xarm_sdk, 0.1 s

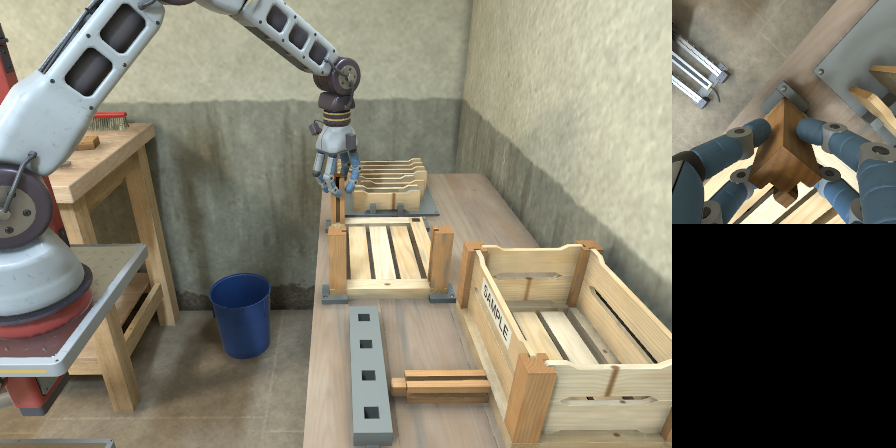R 791 374 104, 0 -1 -100, 73 69 -1, 19, tips 19 -17 146, 18 18 146, -18 17 146, -18 -15 146. Base. Camera 798 -627 522, -1 89 -46, 100 0 -1
arm.set_servo_cartesian([791.3, 373.6, 103.9, -179.5, 0.2, 133.5])
arm.set_gripper_position(126)
arm.move_thumb(18.9, -16.8, 145.7)
arm.move_index(18.4, 17.8, 145.8)
arm.move_middle(-18.4, 16.8, 146.4)
arm.move_ring(-18.4, -15.4, 146.4)
base.move(0.0, 0.0, 0.0)

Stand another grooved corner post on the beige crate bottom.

arm.set_servo_cartesian([791.4, 373.7, 104.1, -179.5, 0.2, 133.5])
arm.set_gripper_position(282)
arm.move_thumb(18.9, -28.9, 146.7)
arm.move_index(18.4, 30.8, 146.8)
arm.move_middle(-18.4, 29.8, 146.4)
arm.move_ring(-18.4, -29.4, 146.4)
